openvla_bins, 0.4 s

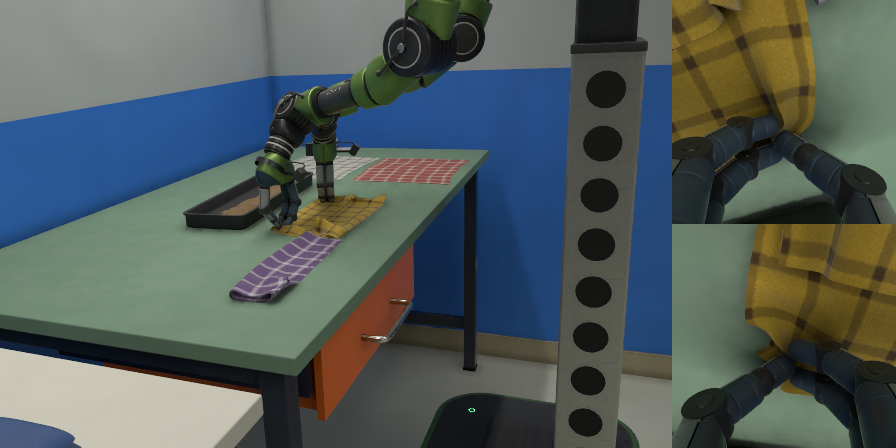R -21 -70 1612, 5 96 28, -6 29 -96, 0, tips 0 -1 143, 12 11 145, -12 10 146. L -122 -3 1402, 5 96 29, -71 24 -67, 0, tips 0 1 144, 12 -11 146, -12 -7 146. Base. Camera 1204, -5 -96 -28

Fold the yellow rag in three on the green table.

128 126 127 126 126 131 0 128 128 128 128 128 128 128 128 128 130 125 127 131 127 129 0 128 128 128 128 128 128 128 128 128 128 128 128
